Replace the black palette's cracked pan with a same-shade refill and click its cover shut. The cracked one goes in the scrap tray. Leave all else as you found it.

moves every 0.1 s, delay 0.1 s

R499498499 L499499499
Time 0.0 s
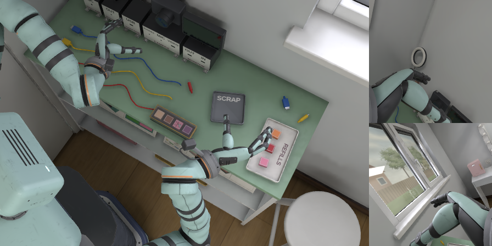C569 R535707328535514592594494465081t513490603i518589604m503590605e506771269 L463715392577534554555507417081t513510603i518411604m503411605e390677389

Rm500499500
Ri498500500m500484499 L499498499
Ri496500500m500463488
Ri496500500m501453468
Ri497500500m502465463
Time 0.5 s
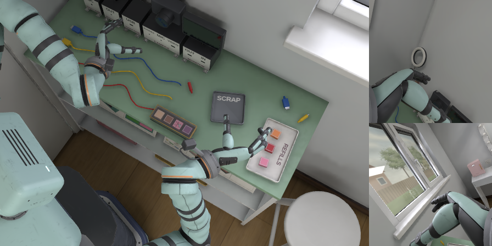C569 R535707328535514592594494465068t513490603i514589604m504552592e506771269 L463715392577534554555507417081t513510603i518411604m503411605e389677389

Rm501485473
hold
Rm500499495
Rm500500496
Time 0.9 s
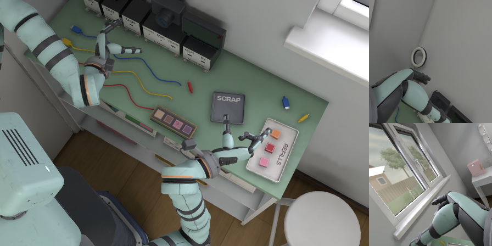C569 R535707328535514592594494465061t513489603i513589604m505537565e506771269 L463715392577534554555507417081t513510603i518411604m503411605e389677389

R499501502502503498500t500504501i500496501 L500503497501501500500t500495501i500505501m500505500
R500504507505506494500 L502510494503503501500
R501508511508508491500t500505501i500495501 L504516492504506501500i500505501m500505500
R502512514510508489500t500505501i500496501 L506521490504507501500t500495500i500504500m500505500
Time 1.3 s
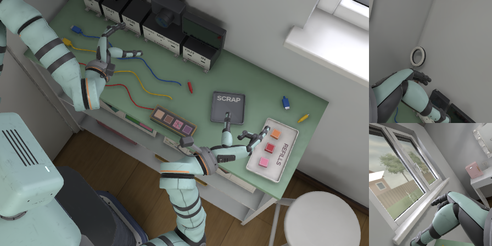C569 R536708330542507591591490459055t513493604i513585605m505537562e503774270 L464718390579533552552510415078t513506604i518416605m503415605e391677389

R501518516511505486500t500513502i500487502m500500499 L506524489504508502500t500494501i500504501m500502500
R500523516510501484500t500502500i500497500m501500500 L507525488504509502500t500482501i500510501m500505500
R499526515507496484500t500506501i500494501 L507525488504509502500t500496500i500502500m500502500
R499528512504491484500t501518500i501483500m500500498 L507524489504509502500t500490500i500506500m500505500
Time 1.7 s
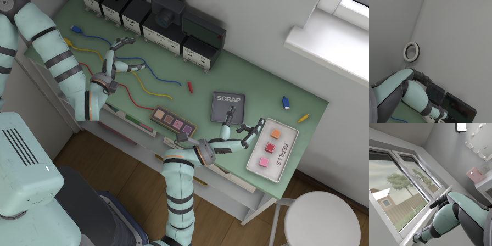C569 R536718338544483588585476453044t513501605i513577606m506537562e493785261 L468731385584533543539517410059t513493605i518424606m504420605e400685391

R498529510501488485500t500499500i500500499m500499500 L507524488503510502500t500509499i500495499m500499500
R496529508499486487500t500508500i500493500m500500499 L507524488502510503500
R494527506497485488500t499489498i499513498m500500502 L507524489501510503500
R494526504495485489500m500500501 L507523489501510503500
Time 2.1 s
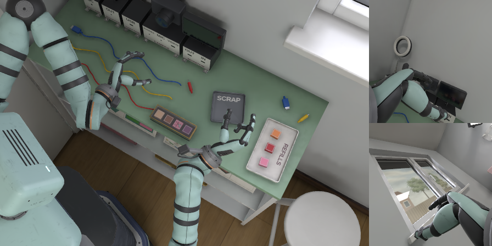C569 R534730342522477595586458470033t513508606i513570607m505537561e494788246 L472743380588535531524522406069t513501605i518420606m504420605e405694393

R494525504494484490500i500509499 L506522490501510504500t500501500
R493524503493484490500 L506521491500510504500
R492523502492485491500 L507520491500510504500
R491522502491485491500 L507519491500509505500
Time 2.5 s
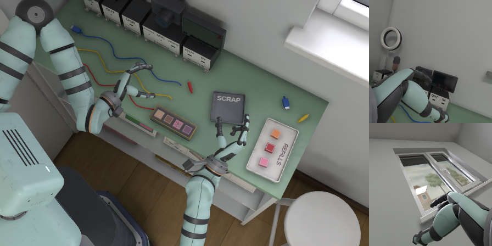C569 R531741344499484599583446492046t512499604i513579605m505537562e495787238 L475752376590539520511524403070t513502605i518419605m504419605e407698394

R491522503490486492500e510492487 L506518491500509505500
R490522504489486493500e534471477 L506517492499509505500
R490520503489486493500 L506516492499509506500
R490519502489486493500 L506515492499509506500
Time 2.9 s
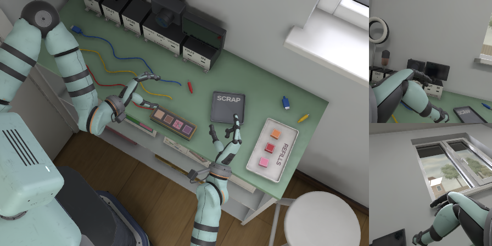C569 R525753346475503597574436521047t512499604i513579605m505537562e505778229 L479762372588547505494523403070t513502605i518419605m504419605e410700392

R489519501487487494500 L506513493499508506500
R488519502486488494500 L506512494499508507500
R488518503486488494500 L506512494499508507500
R489517503484489495500 L505511494499507507500
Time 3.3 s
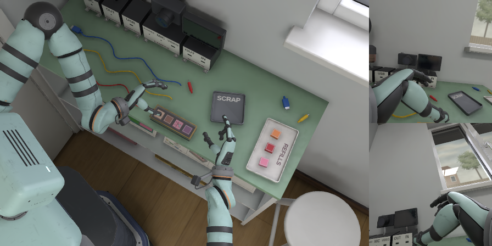C569 R520764347458524588562437547047t512499604i513579605m505537562e518760226 L482768369583556494479520404070t513502605i518419605m504419605e413698390

R489517503483490496500 L505510494499507508500
R488516503483491497500 L506509494499507508500
R488514503482493497500 L506509495499507508500
R489513504482494497500 L505508495498506508500
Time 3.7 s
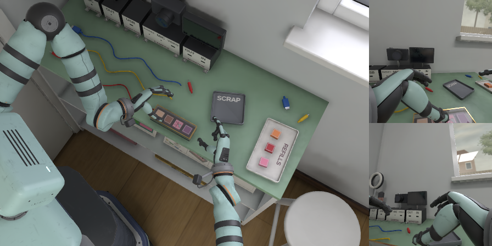C569 R516773348450547573551449569047t512499604i513579605m505537562e524747230 L485774366574565485467516407070t513502605i518419605m504419605e415696388

R490513504482495498500 L505507495498506508500
R490512504481496499500 L505507496499506509500
R491510505480498499500 L505506496499505509500
R493508505480500499500 L505505496499505509500
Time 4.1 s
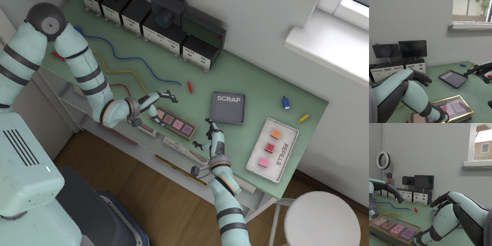C569 R512780349447566554546470583047t512499604i513579605m505537562e528733238 L488778364564574477457509410070t513502605i518419605m504419605e417692385

R493507504481501500500 L505504496499505508500
R493506504481501501500 L503504496499504507500
R495504504483502500500 L502502497499503506500
R497502503487503500500 L502501498499502505500
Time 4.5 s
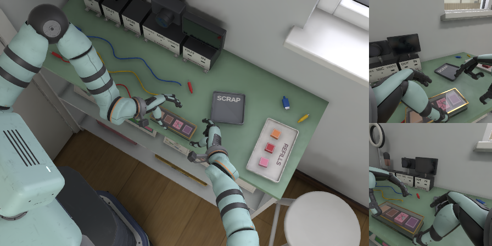C569 R511784350448578535549493587047t512499604i513579605m505537562e529719249 L490781362553580472451502413070t513502605i518419605m504419605e419689382

R496501501492502500500
hold
L499498500500501500500
hold
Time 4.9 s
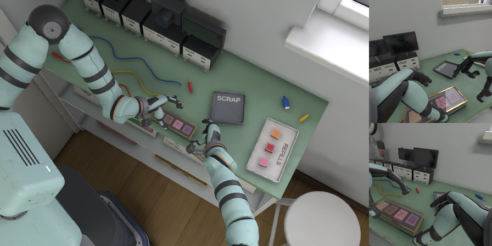C569 R510784351448580531550500586047t512499604i513579605m505537562e529717251 L490781362551581471450500413070t513502605i518419605m504419605e420688381

hold
hold
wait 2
R496498500 L498498499
hold
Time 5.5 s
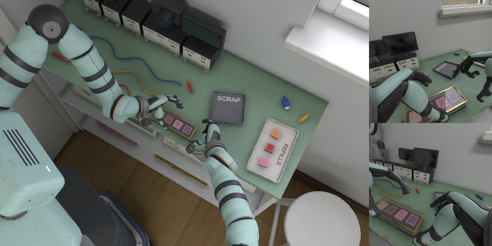C569 R510784351448580531550500586047t512499604i513579605m505537562e529717251 L490781362551581471450500413070t513502605i518419605m504419605e419688381

R497498499 L498498500
R497498499
hold
L499499499
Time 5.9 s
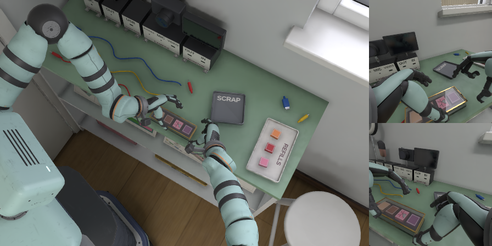C569 R510784351448580530550500586047t512499604i513579605m505537562e529717251 L490781362551581471450500413070t513502605i518419605m504419605e419688381

R495502502 L502502497
R491506504 L505506496
R490509505 L508509495
R490510505 L509510494
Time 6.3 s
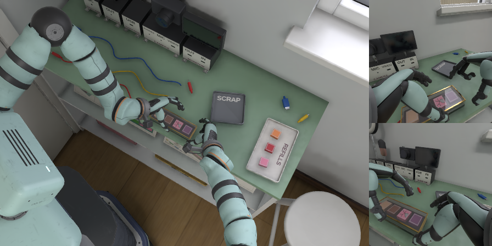C569 R507787352448580530550500587047t512499604i513579605m505537562e529722252 L492784361551581471450500414070t513502605i518419605m504419605e422691380

R491510503 L509511494
R493509502 L507510494500500500500
R495508502 L505508495
R496508501500500500500t501503500i500499500 L504507497t500499500i500501500m500502500
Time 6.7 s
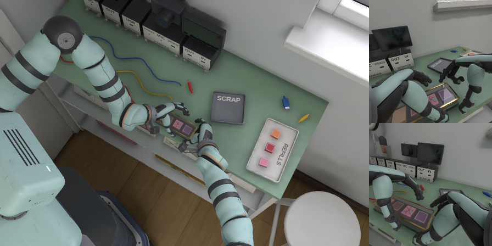C569 R505792354448580530550500587047t512499604i513579605m505537562e528727253 L496789358551581471450500413070t513502605i518419605m504419605e427696378

R496507501t501508500i500493500 L503507497t500493500i500507500m500507500
R496506501t500513500i500489500 L502506498t500489500i500512500m500512500
R497504500t500512500i500489500 L501503498t500489500i500511500m500512500
Rt500511500i500489500 Lt500490500i500511500m500512500
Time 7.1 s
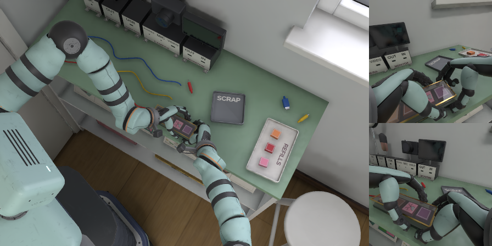C569 R504795354448580530550500587033t513508604i513571606m505537562e528730254 L498792358551581471450500414053t513494605i518428605m504428605e429698377

Rt499500500i500499500 Lt500490500i500505500m500506500
Rt500507499i501493499m500500499 Lt500499500i500501500m500500499
Rt500515498i501486498m500500497 Lt500491499i500505499m500502499
Rt501520497i502483497 Lt501484498i500510499m500505499
Ri501483497m500500497 Lt501481497i500512498m500507499
Rt501521496i502480496m500500497 Lt501480497i500514498m500509499
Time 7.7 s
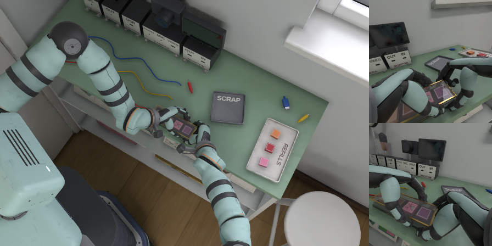C569 R504795354448580530550500587029t513510604i513567605m505537558e528731254 L498792357551581471450500413045t513490605i518432605m503432605e429699377

Ri501480496
R499499500t501521497m500500497
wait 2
R499499500m500500498 L498497500
L498496500
R499500500 L498495500
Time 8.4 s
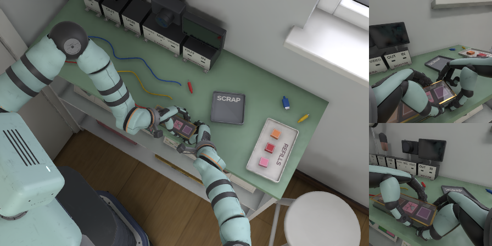C569 R504795354448580530550500587029t513510604i513567605m505537554e528730254 L498792357551581471450500413045t513490605i518433605m503432606e429698377

Rt500521497i502481497m500501499 L498495500
R499501500 L498495500
L499495500
L499497500
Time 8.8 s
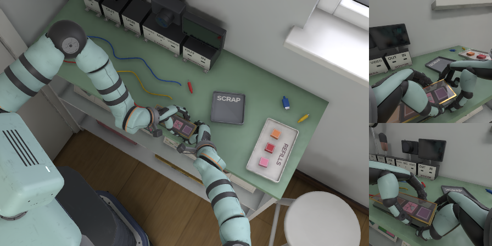C569 R504795354448580530550500587030t514510605i513566605m505538553e528730254 L497790358551581471450500414045t513490605i518433605m503432606e428697377

hold
hold
R498499500t500511499i501491499 L497489501
R498498500t500501500i500501500 L493480503
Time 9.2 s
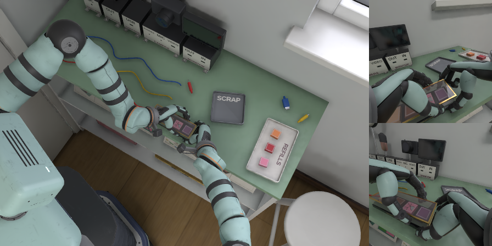C569 R504795354448580530550500587030t514510605i513567605m505538553e528730254 L497788358551581471450500414045t513490605i518433605m503432606e427695377

R498497500t500499500 L482481510e481485511
Rt500498500i500501500 L469487518e472491522
R498497500t500498500i500501500 L462492522
R498496500t500498500i500502500 L462496522
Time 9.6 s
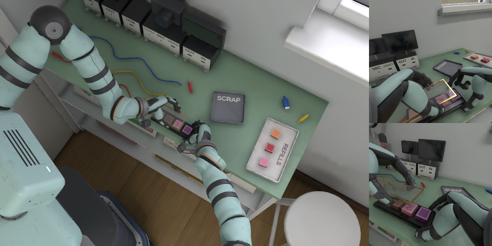C569 R504795354448580530550500587033t513507605i513569605m505538553e528730254 L488783363551581471450500413045t513490605i518433605m503432606e420690382

R498492499t500494500i500507500m500499503 L469497518
R499489499t500503500i500497500m500499509 L477498513
R499488499t499510500i500489500 L488498506
R498487499t499512500i500489500 L496499501
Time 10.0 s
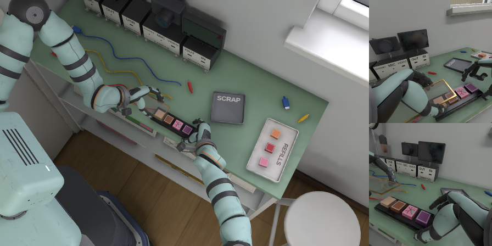C569 R504791354448580530550500587031t513508605i513567606m505536560e528727254 L475782370551581471450500413045t513490605i518433605m503432606e407689390

R496488501499500499500t500511500i500495500e500488505
R493489503499500498500t500505500i500497500
R490492504498499497500t500503499i500493499
R489495505498499497500t500501500i500497500
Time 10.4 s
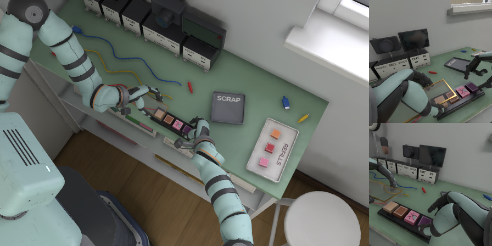C569 R502787355450582529550500587018t513518605i513560605m505537562e528724256 L475782370551581471450500413045t513490605i518433605m503432606e407689390

R490496505498500497500t500502499i500497499
R490497504498501496500t501510498i501492498m500500499
R490497504498500497500t500501500i500499500m500500501 Lt502480497i499513498m500509498
R493497503499500498500t500505499i500495499m500500499
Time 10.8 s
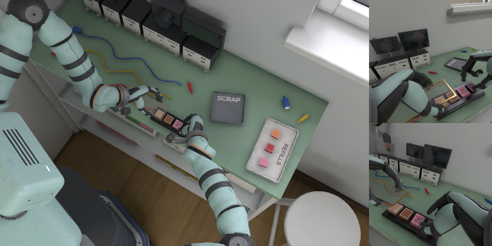C569 R498786357454585526550500587010t513523603i513554604m505537562e528725258 L475782370551581471450500414045t513490605i518433605m503432606e407689390

R496498501t499497501i499505501m500500501
R497498500500500499500
hold
hold
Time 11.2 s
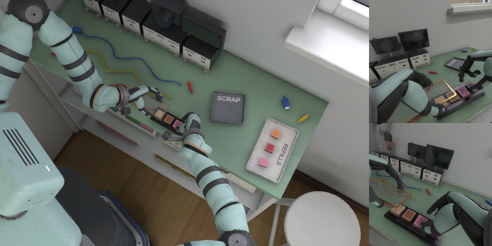C569 R497786358456586526550500587014t513521604i513558605m506537563e527725260 L475782370551581471450500414045t513490605i517433605m503433606e407689390

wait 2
R495505502500501500500
R491511504500502500500
R493512503
R497509500
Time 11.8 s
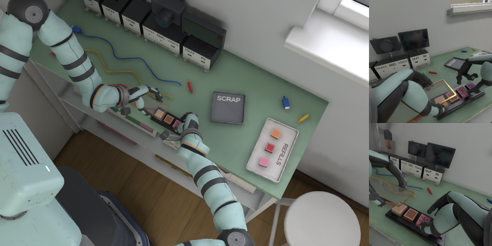C569 R495789359456586526551500586014t513521604i513558605m506537563e527729262 L475782370551581471450500413045t513490605i517433605m503433606e407689390

R499504499500500500500 L499498499
hold
hold
Rt500503500i500497500
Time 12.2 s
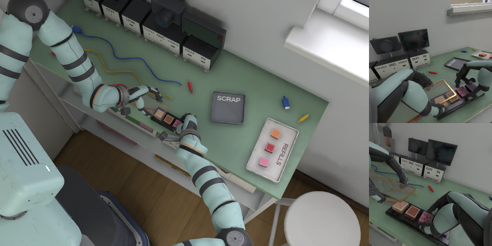C569 R495791359456586526551500586014t513521605i513558605m506537563e526730262 L475782370551581471450500414045t513490605i517433605m503433606e407689390

Rt500505500i500495500
Ri500499500
Rt500504499i501497499m500500499
Rt500506498i501494498m500500497 Lt500480496m501508498
hold
Rt500506499i501493499m500500497
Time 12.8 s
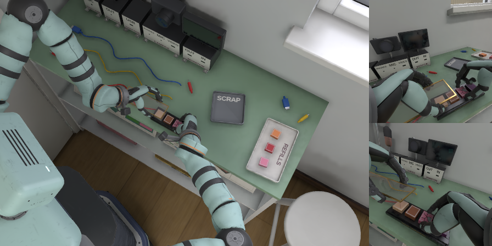C569 R495791359456586526551500586012t513522604i513557605m506537560e526730262 L475782370551581471450500414045t513490605i518433605m504433605e407689390

Rt500507499i501494499m500500497
hold
Rm500500497
hold
R499496500
